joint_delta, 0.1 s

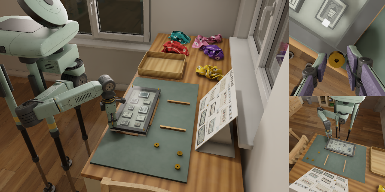R joints 97 95 -72 141 -73 97 11, 487 -128 68, 0 0 -100, 57 -82 0, 32. Torso joints 618. Base. Camera 909 -988 922, -22 78 -59, 97 26 -2

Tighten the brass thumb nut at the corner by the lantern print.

R499495501500498504201500
